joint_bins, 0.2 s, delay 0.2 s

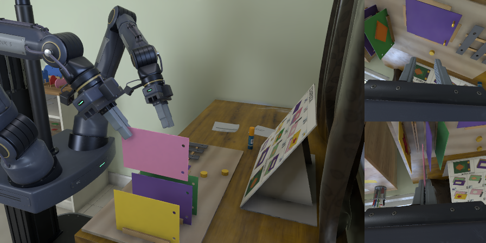R joints -3 -2 1 100 -19 45 7, 497 -265 243, 61 8 -79, -2 100 8, 1. L joints -18 20 19 103 -38 42 63, 478 6 164, 47 -25 -85, -6 95 -31, 36. Torso joints 337. Base. Camera 838 -817 510, -33 88 -35, 93 36 1

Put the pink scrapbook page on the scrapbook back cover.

134 135 123 121 168 142 100 0 130 117 124 147 123 92 144 84 128 128 128 128
